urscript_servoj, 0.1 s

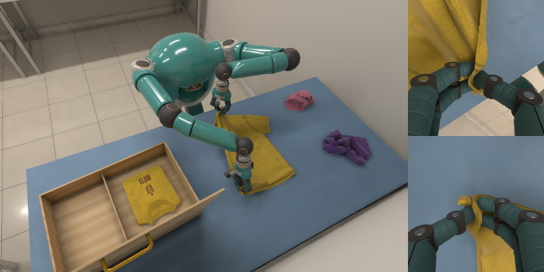R joints 124 28 -92 52 -88 71 51, 702 -8 83, 33 -1 -94, -94 -3 -33, 0, tips 0 -8 142, 12 9 144, -12 9 144. L joints 131 56 -74 133 -70 88 -31, 325 67 158, 5 4 -100, -72 -69 -6, 0, tips 0 5 142, 12 -7 145, -12 -6 144. Torso joints 384. Base. Camera 968 -374 1030, -50 28 -82, 42 90 5
servoj([2.1646, 0.4870, -1.6127, 0.9072, -1.5445, 1.2380, 0.8887]) # right
rq_move(255) # right
set_thumb([0.000, -0.008, 0.142]) # right
set_index([0.012, 0.009, 0.144]) # right
set_middle([-0.012, 0.009, 0.144]) # right
servoj([2.2854, 0.9848, -1.3000, 2.3152, -1.2152, 1.5280, -0.5427]) # left
rq_move(255) # left
set_thumb([0.000, 0.005, 0.142]) # left
set_index([0.012, -0.007, 0.145]) # left
set_middle([-0.012, -0.006, 0.144]) # left
set_torso([0.384])
set_base([0.000, 0.000, 0.0000])

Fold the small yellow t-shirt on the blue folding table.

servoj([2.1815, 0.4736, -1.6076, 0.8727, -1.5458, 1.2461, 0.8715]) # right
set_thumb([0.000, 0.014, 0.129]) # right
set_index([0.012, -0.009, 0.135]) # right
set_middle([-0.012, -0.009, 0.136]) # right
servoj([2.2856, 0.9830, -1.3003, 2.3146, -1.2137, 1.5274, -0.5411]) # left
set_thumb([0.000, -0.016, 0.129]) # left
set_index([0.012, 0.012, 0.136]) # left
set_middle([-0.012, 0.012, 0.135]) # left
